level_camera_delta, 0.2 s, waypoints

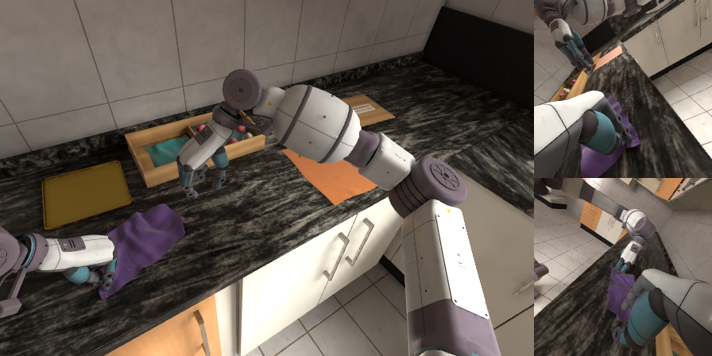R -113 532 504, 0 100 -1, -85 -1 -53, 22, tips 21 29 153, 22 87 154, 9 54 93. L -310 644 316, -1 100 1, -74 0 -67, 0, tips 17 -62 149, 32 -54 152, 8 -56 79. Base. Camera 662, 5 70 72, 100 -7 0

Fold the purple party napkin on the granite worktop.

R500500500500499499501t500500500i500500500m500500499 L487501489500500500500t505493498i497509496m500500499 B500500500
